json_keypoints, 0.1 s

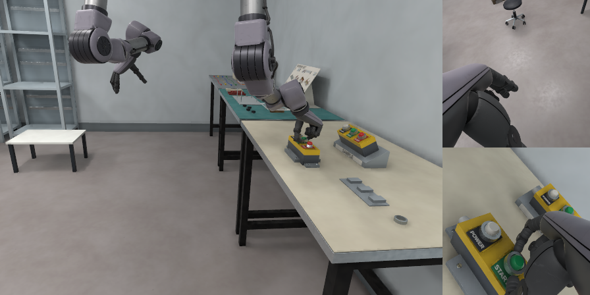R 346 -383 861, -1 0 -100, 79 -62 -1, 20, tips 15 22 108, 23 69 109, 5 44 64, -12 42 57, -28 39 52. L 251 345 1023, 39 -8 -92, 49 -82 28, 96, tips 15 12 123, 26 -105 124, 5 -106 125, -16 -106 122, -40 -102 103. Base. Camera -776 -497 1211, 87 36 -34, 39 -92 4
{"right": {"points": [347.8, -382.3, 980.5, 330.5, -370.2, 860.7, 361.7, -394.8, 860.3], "thumb": [14.6, 22.0, 108.4], "index": [22.9, 69.1, 109.2], "middle": [5.0, 44.4, 64.1], "ring": [-11.6, 41.6, 56.9], "little": [-27.6, 39.3, 51.7]}, "left": {"points": [203.2, 354.4, 1133.3, 279.0, 297.1, 1039.8, 222.1, 392.8, 1007.0], "thumb": [15.0, 12.0, 123.1], "index": [25.9, -105.4, 124.4], "middle": [5.0, -106.2, 125.3], "ring": [-16.1, -106.4, 121.7], "little": [-39.7, -102.0, 103.2]}, "base": [0.0, 0.0, 0.000]}

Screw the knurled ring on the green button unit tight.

{"right": {"points": [348.9, -384.0, 981.4, 329.7, -379.2, 861.5, 366.9, -388.3, 861.3], "thumb": [15.6, 23.0, 108.4], "index": [22.7, 69.3, 109.1], "middle": [5.0, 42.8, 71.3], "ring": [-11.6, 40.6, 62.6], "little": [-27.5, 38.2, 56.3]}, "left": {"points": [203.4, 354.2, 1133.3, 279.2, 297.0, 1039.8, 222.3, 392.6, 1007.1]}, "base": [-0.1, -0.3, 0.000]}
